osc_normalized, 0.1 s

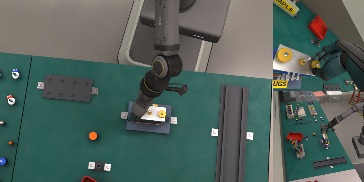R 510 -8 111, 0 -12 -99, 94 -34 4, 14, tips 8 30 102, 19 55 104, 4 58 105. Base. Camera 703 50 1344, -20 -6 -98, -27 96 -1

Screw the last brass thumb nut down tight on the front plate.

[0.005, 0.000, 0.002, -0.001, 0.000, 0.012, 0.96, -0.019, -0.038, 0.007, 0.007, 0.031, 0.007, 0.000, 0.025, 0.006, 0.000, 0.000, 0.000]
